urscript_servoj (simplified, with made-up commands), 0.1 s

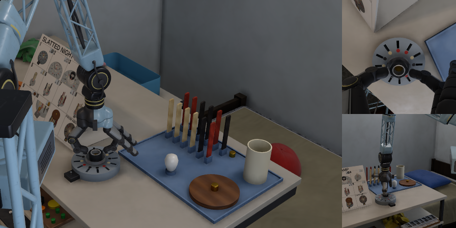R joints 2 58 -13 112 46 15 26, 617 -126 62, 0 0 -100, 18 -98 0, 48, tips 0 -37 158, 30 125 157, 0 34 160, -30 124 157. Torso joints 730. Base. Camera -799 -397 1053, 86 2 -51, 5 -100 5
servoj([0.0305, 1.0179, -0.2242, 1.9545, 0.8038, 0.2614, 0.4537])
rq_move(175)
set_thumb([0.000, -0.037, 0.158])
set_index([0.030, 0.125, 0.157])
set_middle([0.000, 0.034, 0.160])
set_ring([-0.030, 0.124, 0.157])
set_torso([0.730])
set_base([0.000, 0.000, 0.0000])

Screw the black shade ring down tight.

servoj([0.1011, 1.0119, -0.1445, 1.9499, 0.5903, 0.2278, 0.1509])
set_index([0.030, 0.124, 0.157])
set_ring([-0.030, 0.124, 0.158])
